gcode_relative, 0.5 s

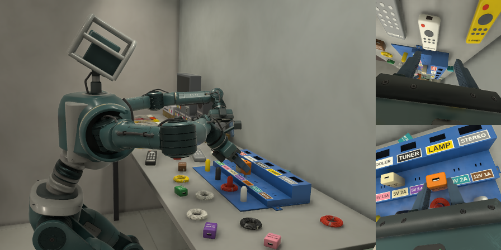R 491 -255 84, 71 0 -70, -1 -100 0, 35. L 610 178 96, -5 -63 -78, 100 -9 0, 71. Base. Camera -78 -1346 463, 31 93 -19, 95 -31 2

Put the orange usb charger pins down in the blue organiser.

T1 G91 G1 X0.0 Y0.0 Z0.0 A0.0 B0.0 C0.0 S1.2
T2 G91 G1 X20.4 Y43.6 Z-16.3 A-7.1 B0.3 C15.3 S70.6
